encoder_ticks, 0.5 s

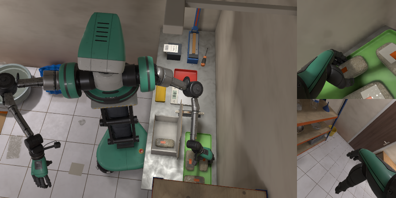R joints -14 107 12 120 79 -50 43, 454 -334 365, 0 0 -100, 100 0 0, 96, tips 15 -12 123, 21 106 124, 4 106 125, -13 107 122, -28 104 102. L joints 4 63 -33 84 21 -63 107, 382 539 24, 6 -3 -100, -24 -97 2, 50, tips 16 -13 124, 21 -79 125, 3 -78 125, -13 -78 122, -28 -88 109. Torso joints 454. Base. Camera 805 138 1687, -48 5 -87, 10 99 0
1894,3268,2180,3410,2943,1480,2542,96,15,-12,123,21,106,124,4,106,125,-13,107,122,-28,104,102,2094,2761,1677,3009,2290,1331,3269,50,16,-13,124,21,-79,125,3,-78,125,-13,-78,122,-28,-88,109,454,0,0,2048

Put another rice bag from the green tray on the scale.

1897,3267,2180,3410,2945,1478,2539,96,15,-12,123,21,106,124,4,106,125,-13,107,122,-28,104,102,2064,2900,1696,3136,2397,1317,3236,36,16,-26,122,21,-71,124,4,-74,124,-13,-76,122,-28,-87,109,453,0,0,2048
